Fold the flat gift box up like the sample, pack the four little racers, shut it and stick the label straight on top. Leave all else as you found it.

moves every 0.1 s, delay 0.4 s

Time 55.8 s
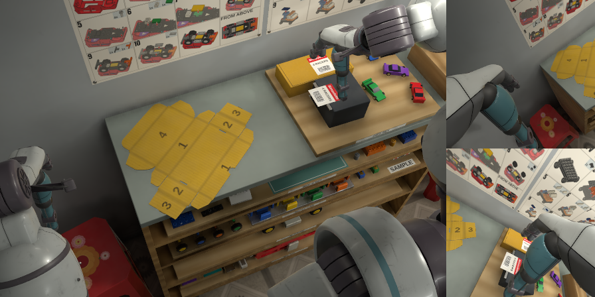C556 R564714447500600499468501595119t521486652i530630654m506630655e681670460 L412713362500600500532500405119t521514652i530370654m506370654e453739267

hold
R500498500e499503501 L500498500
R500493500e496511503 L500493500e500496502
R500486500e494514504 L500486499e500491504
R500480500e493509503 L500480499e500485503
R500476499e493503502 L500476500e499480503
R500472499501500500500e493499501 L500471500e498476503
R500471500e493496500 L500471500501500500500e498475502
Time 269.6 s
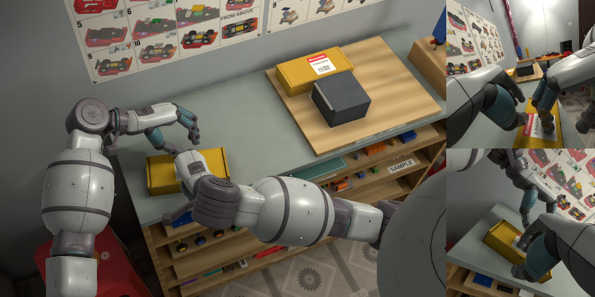C556 R480755391493598521471478593041t521527653i529589655m506587654e599748360 L477745415552585492428539443025t521465653i529420655m506419654e431731299

L497508499
Rm500503502 L500507500
L500509501
R500503502499500498500e499497505 L501509501
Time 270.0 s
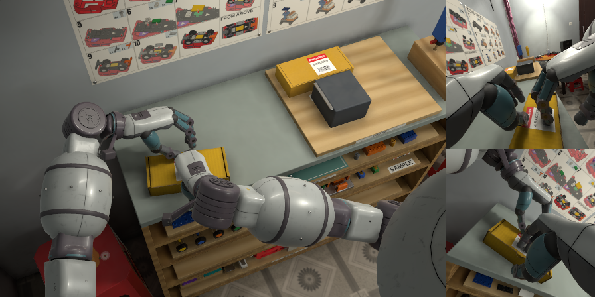C556 R480755391493598521471478593042t521527653i529590655m506588654e599748360 L475749414552585493428539442024t521464653i529420655m506419654e431732297

R501500505500500495500m500503501 Lt499503501
R501498510500500494500 L502508501t498505501
R499498513 Lt497507502
R498499514m500499500 Lt496508502
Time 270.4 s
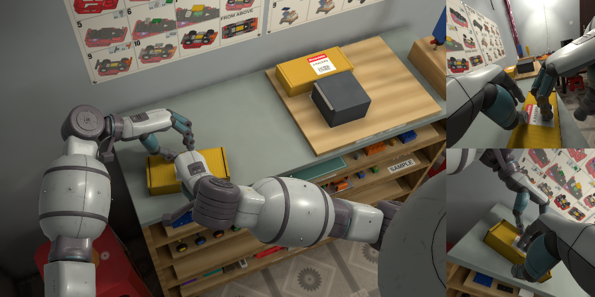C556 R480755391494597521471478593042t521527653i529590655m506589655e599748360 L474750414552585493428539442021t523461653i529420655m506419654e431732297

R498501514m500498499 Lt495509502
R499503511 Lt495510502
R499506506 Lt494510502
R500508501 Lt494511502
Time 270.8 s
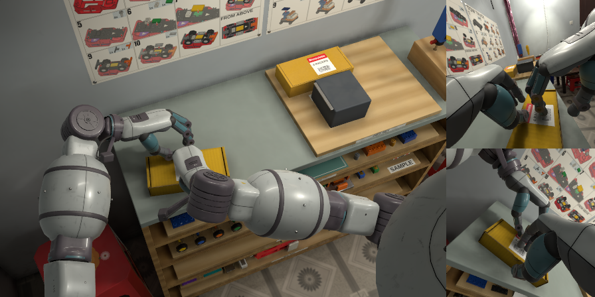C556 R480754395500598522470479593043t521527653i529590655m506591655e597745364 L474750414552585493428539442020t524460652i529420655m506419654e431732297

R500508497 Lt494512501
R501508494 Lt494512501
R501508492i501498500 Lt494513501
R501508491e501501498
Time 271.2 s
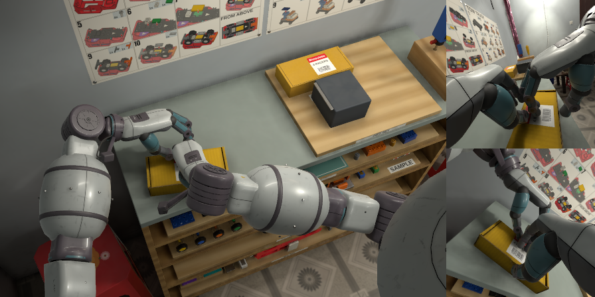C556 R480754398499598522470479593042t521527653i529589654m506589654e597745364 L474749414552585493428539442021t523461653i529420655m506419654e431732297

R501507490i501493500 Lt494513502
R501507490i501492500m500498500 Lt493513502
R501507490i500491499 Lt493514502
R500507492i500489499
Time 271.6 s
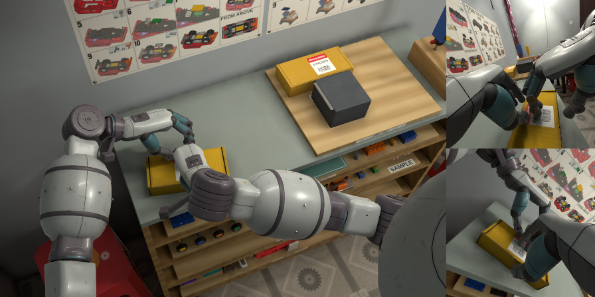C556 R480755395498597523470477593046t521527653i530595655m506591655e598746363 L474750414552585493428539442022t523462652i529420655m506419654e431732297

Ri500488498 Lt493515502
Ri500488498
Ri500488498
Ri500488498 Lt492516503
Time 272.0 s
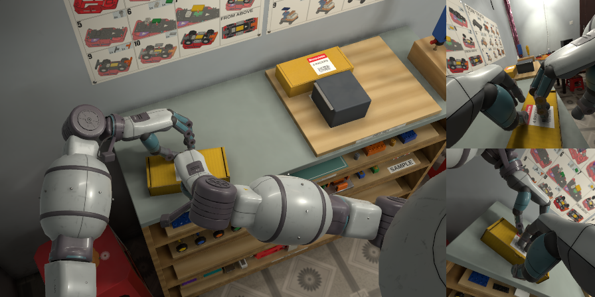C556 R481755391498597523470477593045t521527653i530594655m506589655e598747362 L475749414552585493428539442022t522462652i529420655m506419654e431732297

R500507499i500488498 L500506501
L500502501
L500497501t492516502
L499491501t493515501
L499491500t495511500
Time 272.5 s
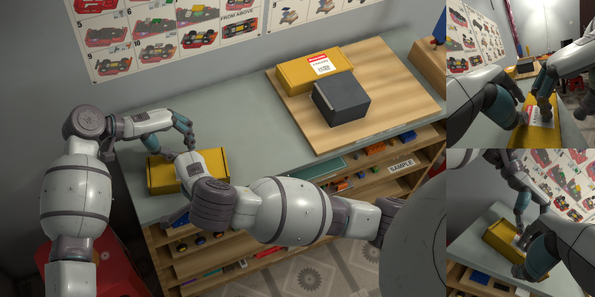C556 R481755391498597523470477593042t521527653i530590654m506589655e598747362 L475749414552585493428539442023t522463654i529420655m506419654e431732297

L500494500t500501499
Lt505489499
Ri499491499 Lt506487499
Ri499492499 Lt505490499
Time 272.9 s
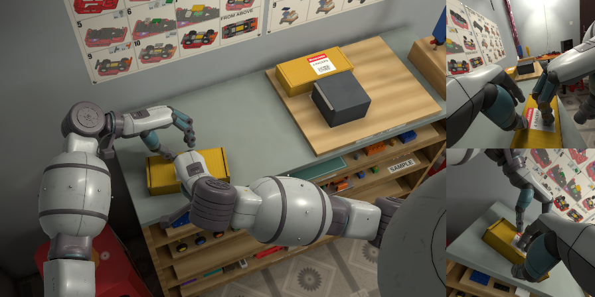C556 R481755391498597523470477593042t521527653i530588654m506589655e598747362 L475746414552585493428539442038t515478655i529420655m506419654e430731297

hold
R500506499t500499500i500493499m500502500 L500500501t501499499i500499500m500499500
R501502499t500495500i500498500m500505500 L500493501t501504500i500495500m500496500
R501497499t500492500i501503500m500509500 L497484500t500508500i500492500m500492500
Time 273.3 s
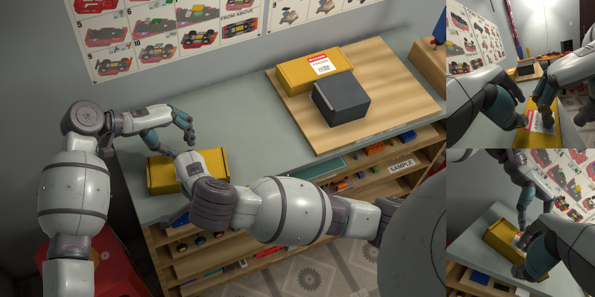C556 R481755391498597523470477593041t521527653i529588654m506589655e598747362 L475745414552585493428539442026t520466654i529420655m506419654e430731297

R501489499t500489500i501509500m500510500 L485475498t500510500i500490500m500490500
R502481500t500490500i500514500m500510500 L472471495t500511500i500489500m500489500e485483499
R514476504i500512500m500506500e506491511 L463471491t500511500i500489500m500489500e482481496
R528475508e519491513 L461474488t500512500i500489500m500489500e483482493
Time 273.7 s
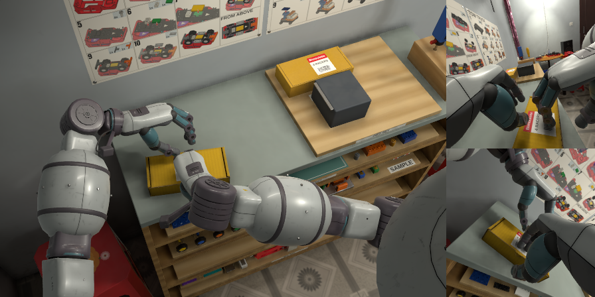C556 R481755391499597522470478593045t521524653i529588654m506592655e598747362 L475743414552585493428539442029t521467653i529417655m506417654e430731298

R538476511e529493511 L463477484i500492500m500492500
R541480512e532495509 L464478482
R542484512e535496507 L462479480
R542486512e536496506 L464481481
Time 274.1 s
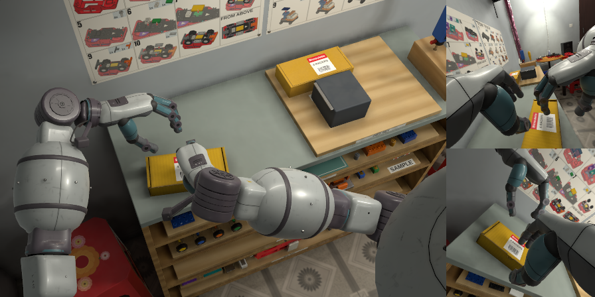C556 R486745392499598522470479593069t521513653i530602654m506603655e600744366 L461730411552585493428539442060t521482654i530402655m506402655e423723296

R542486513e537495505 L477487488
R540488512e535495503
R526492508
R510498503 L501501501
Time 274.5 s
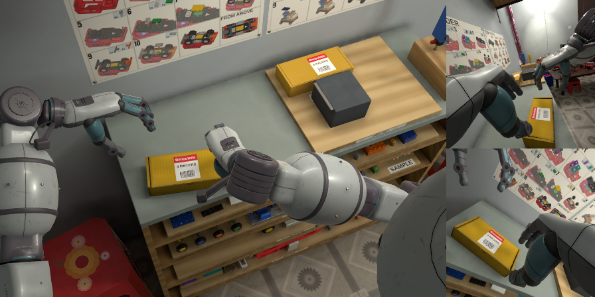C556 R501738397499598522470479593070t521513653i530603654m506603655e611742368 L447722404552585493428539442069t521486654i530398655m506397655e418719292

hold
hold
hold
hold
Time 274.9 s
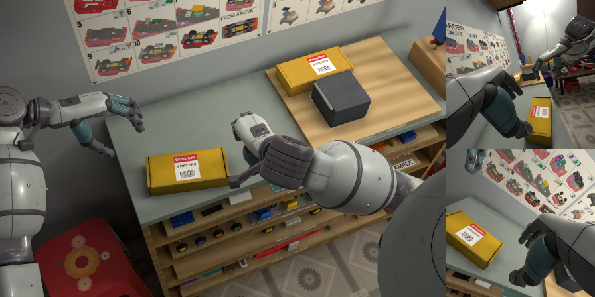C556 R515734401499598521470479593070t521513653i530603654m506603655e624740370 L444720402552585493428539442069t521487654i530397655m506397655e416717290

R501500500
R501500499 L501501500
R501500499 L501501500
hold
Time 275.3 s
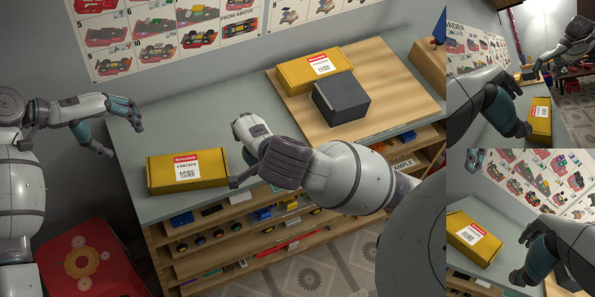C556 R515734401499598521470479593070t521513653i530603654m506603655e624741370 L443720402552585493428539442069t521487654i530397655m506397655e416716290

hold
R500500500
hold
hold
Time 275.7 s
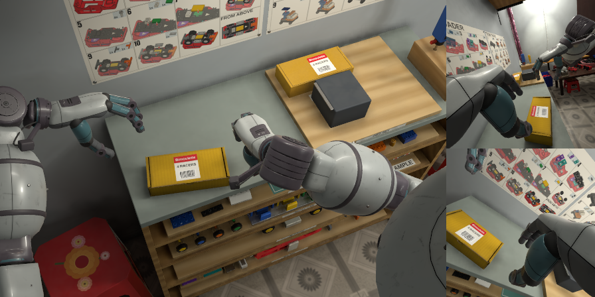C556 R515734401499598521470479593070t521513653i530603654m506603655e624741370 L444720402552585493428539442069t521487654i530397655m506397655e416717290

hold
hold
hold
hold
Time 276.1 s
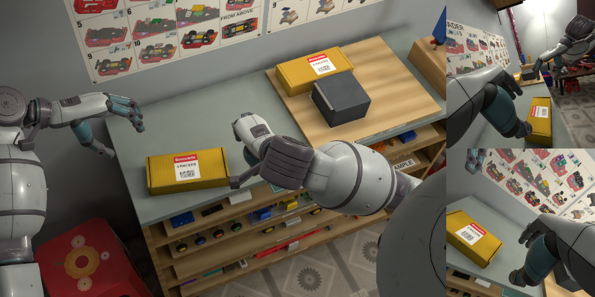C556 R515734401499598521470479593070t521513653i530603654m506603655e624741370 L444720402552585493428539442069t521487654i530397655m506397655e416717290

hold
hold
hold
hold
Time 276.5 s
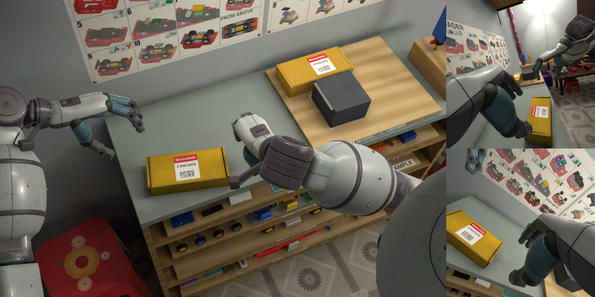C556 R515734401499598521470479593070t521513653i530603654m506603655e624741370 L444720402552585493428539442069t521487654i530397655m506397655e416717290

done
